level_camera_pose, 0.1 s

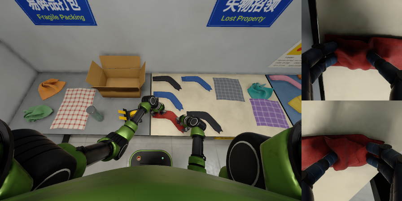R 238 924 265, 0 100 1, 61 1 -80, 46, tips 0 -32 145, 12 31 146, -12 31 147. L 58 925 367, 0 100 0, 100 0 -1, 46, tips 0 32 145, 12 -31 147, -12 -31 146. Base. Head 0 62. Camera 1747, 0 88 47, 100 0 0
R559731316500600501561501420046t500500500i500500500m500500500 L515731342500600500600500499046t500500500i500500500m500500500 B500500500 E500500

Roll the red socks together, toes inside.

R560731316500600500561500420046m500501500 L514731342500600500600500499047 E501500
